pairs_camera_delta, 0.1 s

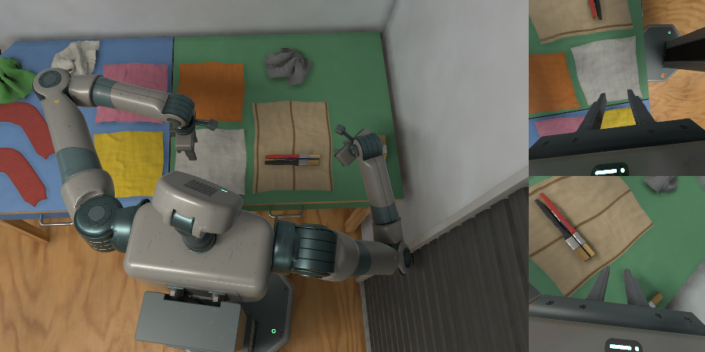R 268 -97 1594, -13 -5 99, 73 -68 6, 34. L -226 -87 1458, 0 34 94, 0 94 -34, 50. Base. Camera 2357, 1 -34 -94

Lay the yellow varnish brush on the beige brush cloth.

R: position x=+32 y=+4 z=-1 rotation rx=+0.2 ry=+2.1 rz=+8.8 | L: position x=+0 y=+0 z=+0 | base forward=+0 left=+0 turn_left=+0.0
